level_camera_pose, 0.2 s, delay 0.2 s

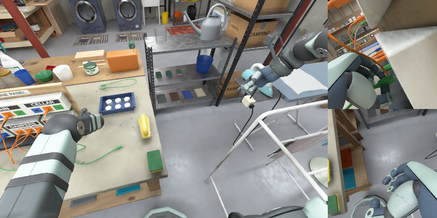R 269 326 374, -76 57 -31, 28 72 64, 20, tips 14 17 91, 14 62 92, 5 37 62, -8 34 55. L -534 609 394, -49 81 32, 86 41 29, 2, tips 12 -28 90, 16 -47 92, 5 -38 53, -8 -36 47. Base. Head -8 49. Camera 677, 0 75 66, 100 0 0
R567581343424557469528572564020t500500500i500500500m500500500r500500500 L367652348451581532586541529002t500500500i500500500m500500500r500500500 B500500500 E500500

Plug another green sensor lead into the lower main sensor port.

R567582344424557469528572564020r500500501 L367652350449580532585541533000t506481490i504519486r500501500
